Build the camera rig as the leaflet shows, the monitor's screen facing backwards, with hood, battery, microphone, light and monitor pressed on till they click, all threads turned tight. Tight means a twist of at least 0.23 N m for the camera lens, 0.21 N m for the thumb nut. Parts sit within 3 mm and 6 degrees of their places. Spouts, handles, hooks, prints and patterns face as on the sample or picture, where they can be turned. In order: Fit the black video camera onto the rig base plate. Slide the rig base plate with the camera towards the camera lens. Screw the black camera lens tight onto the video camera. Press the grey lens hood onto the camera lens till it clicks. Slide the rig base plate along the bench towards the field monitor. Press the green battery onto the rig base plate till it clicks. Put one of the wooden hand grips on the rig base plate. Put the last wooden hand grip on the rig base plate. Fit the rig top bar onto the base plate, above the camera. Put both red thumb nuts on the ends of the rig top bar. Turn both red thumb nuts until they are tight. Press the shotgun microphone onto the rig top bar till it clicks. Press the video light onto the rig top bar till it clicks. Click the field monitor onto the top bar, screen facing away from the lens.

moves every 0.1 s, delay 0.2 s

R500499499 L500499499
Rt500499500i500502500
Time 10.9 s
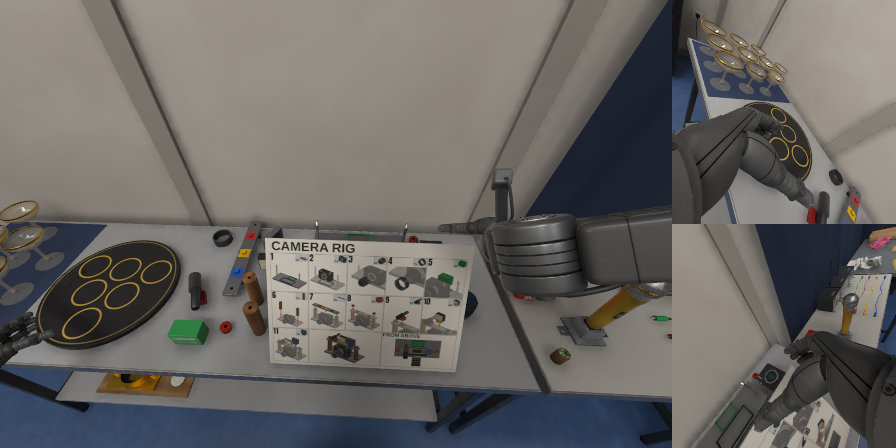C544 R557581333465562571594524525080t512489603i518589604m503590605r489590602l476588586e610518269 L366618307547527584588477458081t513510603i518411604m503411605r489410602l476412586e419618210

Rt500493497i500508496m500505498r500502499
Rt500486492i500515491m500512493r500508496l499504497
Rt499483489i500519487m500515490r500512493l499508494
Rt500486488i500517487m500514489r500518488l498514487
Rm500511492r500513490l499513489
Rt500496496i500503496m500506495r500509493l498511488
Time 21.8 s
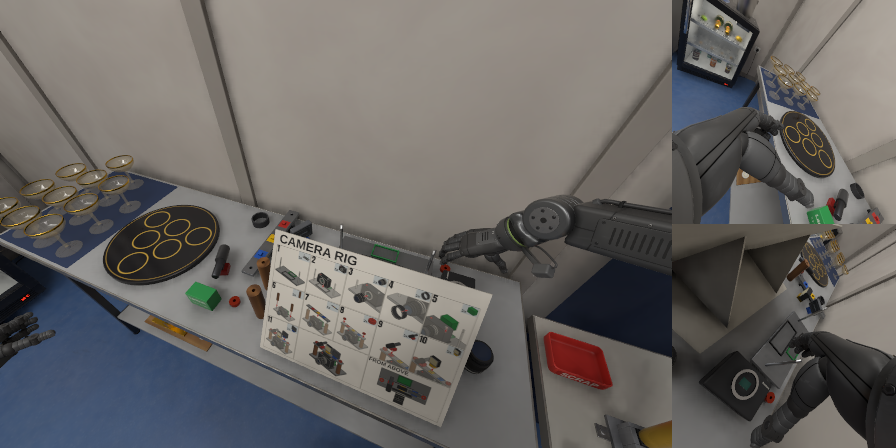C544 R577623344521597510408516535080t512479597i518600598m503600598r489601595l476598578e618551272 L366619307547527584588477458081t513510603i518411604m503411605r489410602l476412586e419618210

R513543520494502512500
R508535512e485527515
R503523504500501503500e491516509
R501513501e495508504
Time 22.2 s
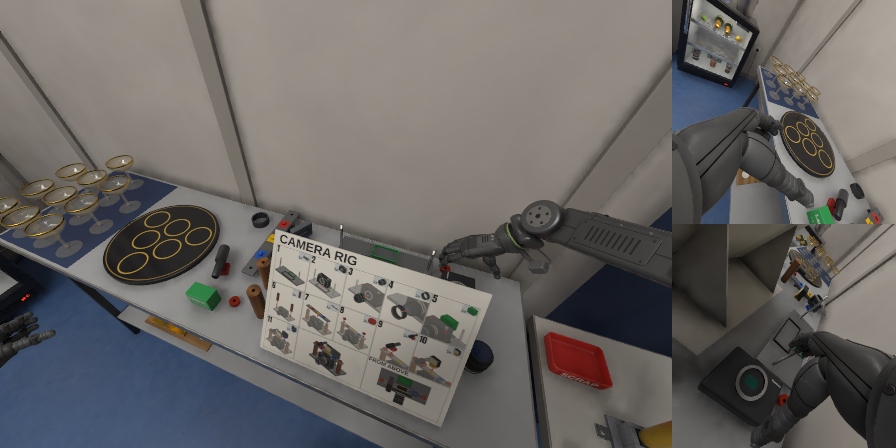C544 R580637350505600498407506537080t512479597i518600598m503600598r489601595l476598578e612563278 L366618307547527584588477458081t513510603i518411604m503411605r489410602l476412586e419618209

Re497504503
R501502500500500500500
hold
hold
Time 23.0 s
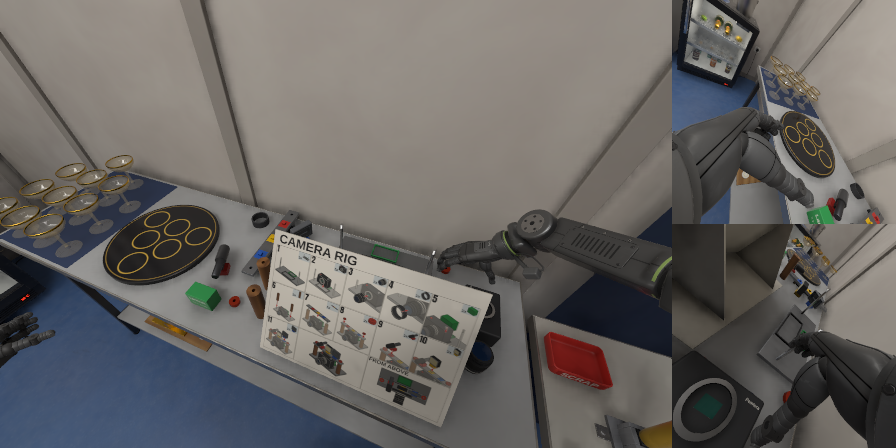C544 R581641351504600498407504537080t512479597i518600598m503600598r489601595l476598578e611565279 L366618307547527584588477458081t513510603i518411604m503411605r489410602l476412586e419618209

R521499476
R525499473
R523499475500501501500
R518499480
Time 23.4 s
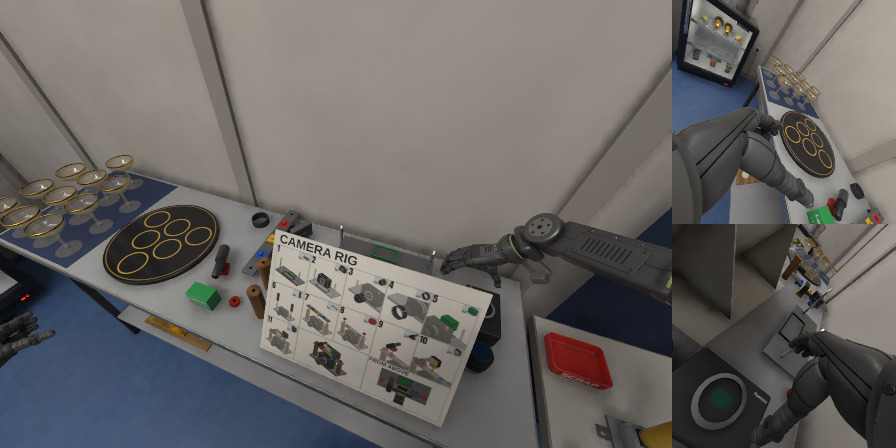C544 R585641346504600498407504537080t512479597i518600598m503600598r489601595l476598578e616565274 L366618307547527584588477458081t513510603i518411604m503411605r489410602l476412586e419618209

R512500486
hold
hold
R501499498
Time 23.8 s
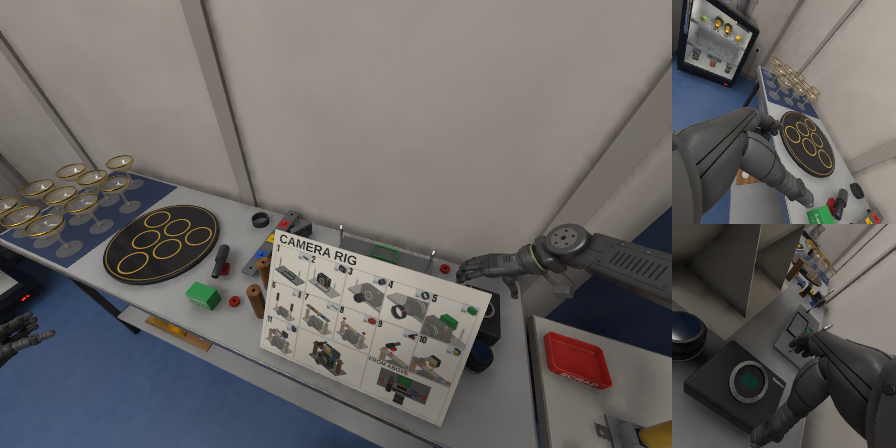C544 R591641340503600498407503538080t512479597i518600598m503600598r489601595l476598578e619564269 L366618307547527584588477458081t513510603i518411604m503411605r489410602l476412586e419618210

hold
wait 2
R501510497500500499500
R501520496500501499500e497506503
R501530495e495512504
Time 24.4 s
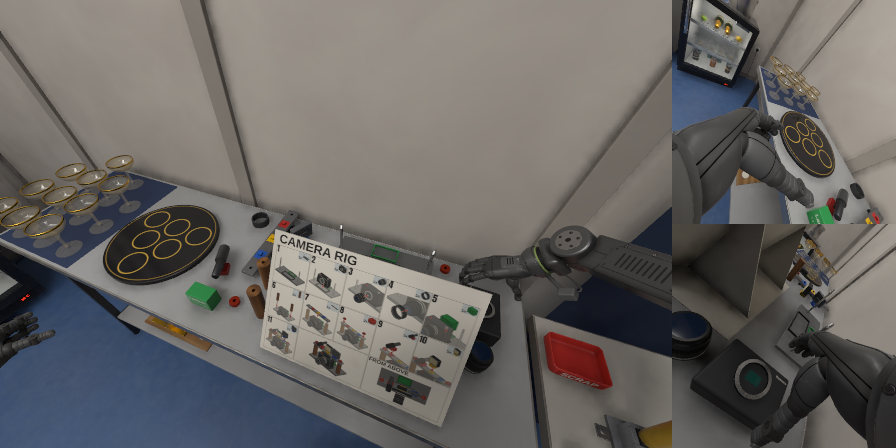C544 R592641340503600498407503538080t512479597i518600598m503600598r489601595l476598578e619564269 L366618307547527584588477458081t513510603i518411604m503411605r489410602l476412586e419618210

R501534496t500502501i500496502m500498501r500499501l500499501e493515506
R501531497t500508505i500490506m500493505r500493505l500494505
R500526498t500509505i500492505r500494504l500493506
R500517499t500510503i500495501m500498500r500494504
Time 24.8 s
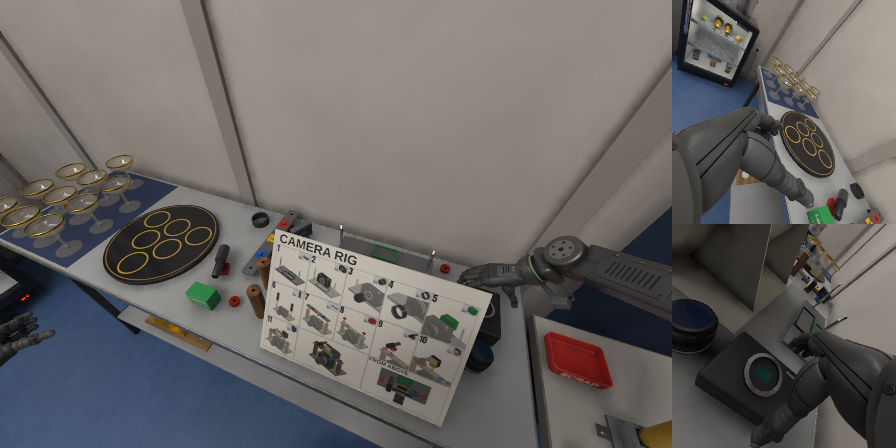C544 R592652339504600498408504539080t512481599i518597600m503598600r489599597l476596579e617569270 L366618307547527584588477458081t513510603i518411604m503411605r489410602l476412586e419618210

Rt500503502i500496502m500498501r500499501l500498501
Rt500503502m500496503r500496503l501496503
Rt500497500m500497503r500495502l500496503
Rt500499499i500499500m500495502r500494502
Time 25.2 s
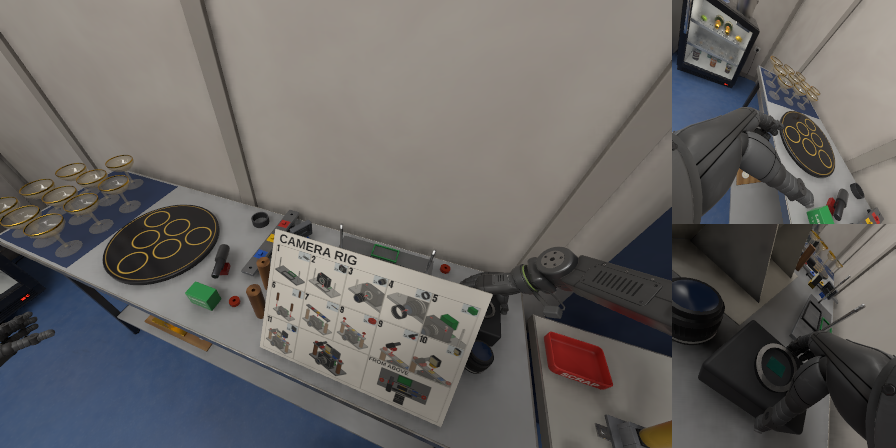C544 R592656339504600498408504539080t512488603i518591603m503594603r489594600l476590584e616571271 L366618307547527584588477458081t513510603i518411604m503411605r489410602l476412586e419617209

Rm500494500r500494501l500497502
Rm500494500r500495500l500497502
Rm500494500r500495500l501496502
Rm500494501r500496500
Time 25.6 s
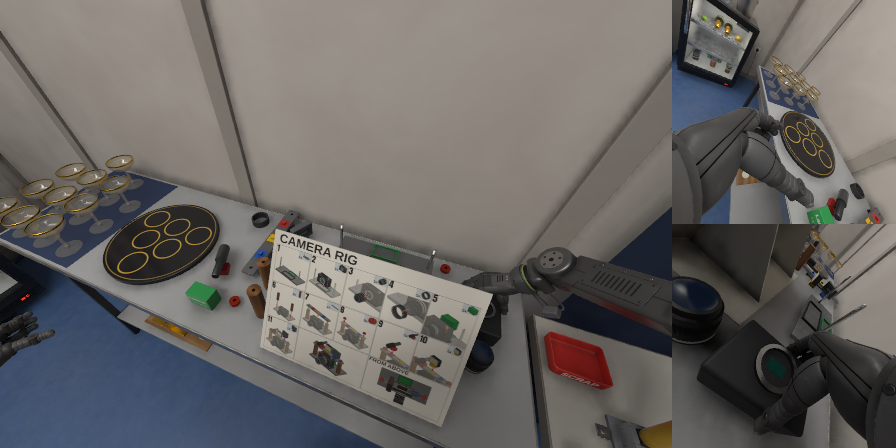C544 R592656339504600498408504539080t512487602i518590604m503588605r490587602l476586587e616571271 L366618307547527584588477458081t513510603i518411604m503411605r489410602l476412586e419618210

Rm500494500r500495500l500497502
Rm500495500r500495500
Rt500512503i500494502m500497500r500498500
Rt501530504i500485503m500494500r500497500
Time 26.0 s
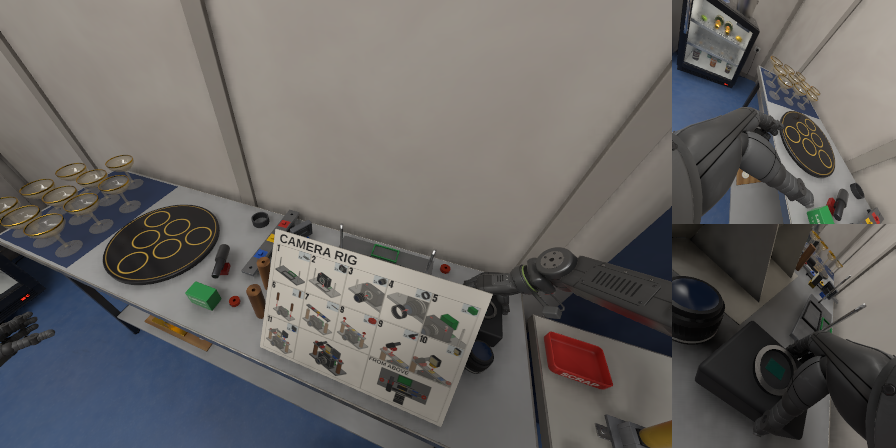C544 R592656339504600498408504539080t512486601i517589604m503582605r490581602l477582589e616571271 L366618307547527584588477458081t513510603i518411604m503411605r489410602l476412586e419618210

Rt501547501i500477504m500489500r500494500l500499500
Rt501547499i499477503m500487499
Rr500493501
Rm500487500
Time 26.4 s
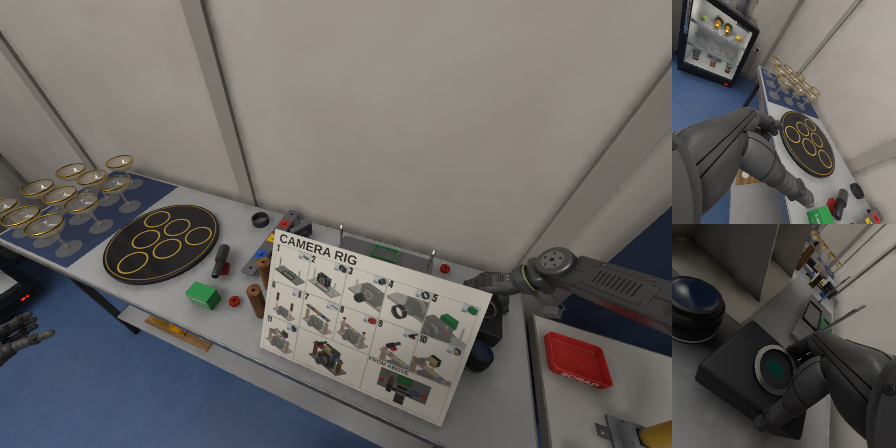C544 R592656339504600498408504539080t513489602i517587605m503581605r489581602l477581590e616571271 L366618307547527584588477458081t513510603i518411604m503411605r489410602l476412586e419618210

Rt499545499l500501500
Ri500476504
hold
Rt497545498m501487499r501494500l500499501
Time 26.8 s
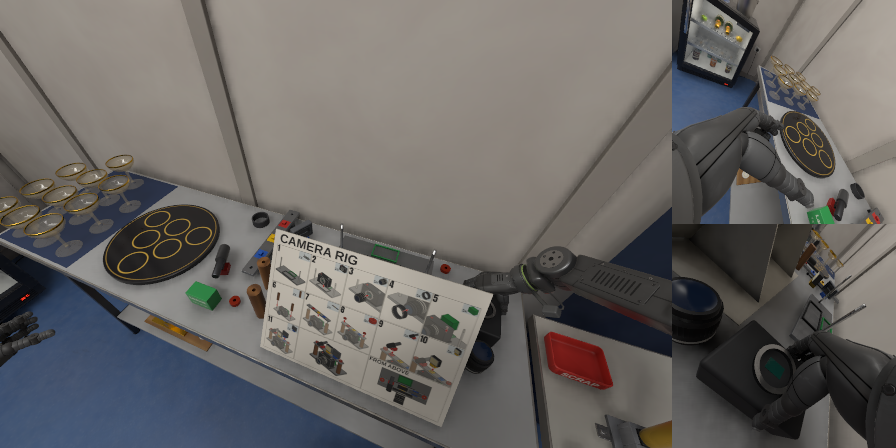C544 R592655339504600498408505539080t515489603i517587605m503581605r489581602l477580590e616571272 L366618307547527584588477458081t513510603i518411604m503411605r489410602l476412586e419618210

hold
Rt496545498i501477503m501486499l500497501
Lr500501500
Rt495544498i501475503m501485499r501492501l500499500 Li501500500m501500500r500517501l501507503
Li502500500r501544490l503531505
Lm502500500r502553464l506551488
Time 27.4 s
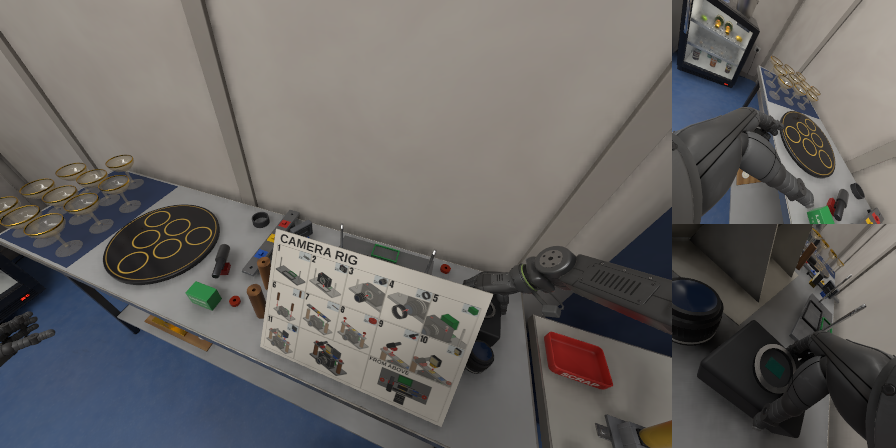C544 R592655339505600498408505539080t514490603i517588604m503582605r489582602l477581589e616571272 L366618307547527584588477458081t513510603i518411604m503411605r489411602l476412586e419618210

Lr502536457l505545464
Ll505522461
hold
Rt499543499r500492501l500498501
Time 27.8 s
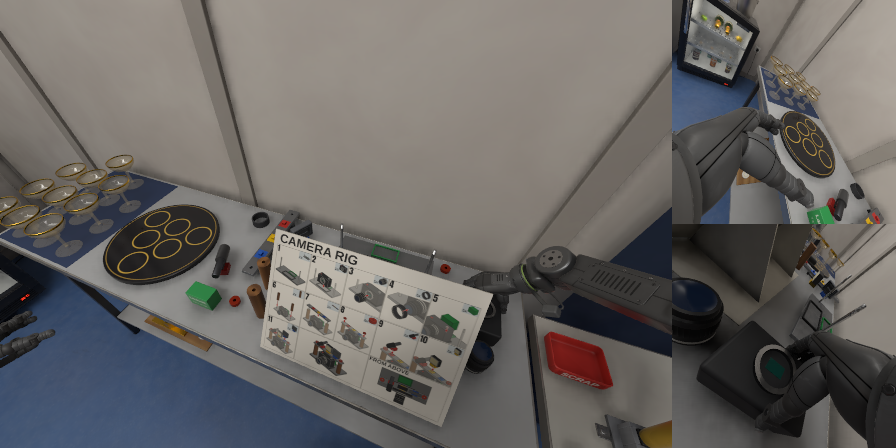C544 R592655339505600498408505539080t511489603i518588605m504582605r490582602l477582589e616571272 L366618307547527584588477458081t513510603i520411604m505411605r491466565l483467565e419618210

R502499498 L503499500t500498501i500501501m500502500r500500496l500500498
R502488497501500501500 L513498503497503501500t500495501i500504501m500503500l500500498
R505474495502500502500t501544499i499476503r500493501 L527498508493506501500t500499501i500502501m500501500l500500499
R511458487504501507500 L544497513488510502500i500499500
